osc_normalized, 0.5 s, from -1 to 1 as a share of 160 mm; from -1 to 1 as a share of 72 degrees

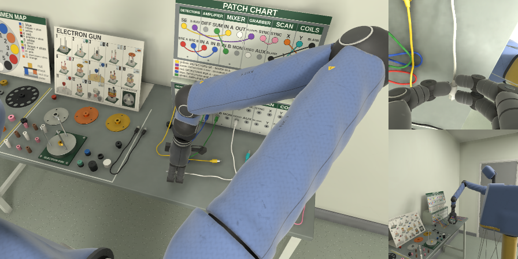R 601 -63 899, -4 17 -99, -97 -23 1, 5, tips 0 -15 159, 15 12 160, -15 14 161. Base. Camera 24 -310 1843, 63 19 -75, 29 -96 0

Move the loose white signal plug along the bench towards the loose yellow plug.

[-0.001, 0.032, -0.224, 0.000, 0.000, 0.000, 1.00, 0.000, 0.000, 0.000, 0.000, 0.000, 0.000, 0.000, 0.000, 0.000, 0.000, 0.000, 0.000]
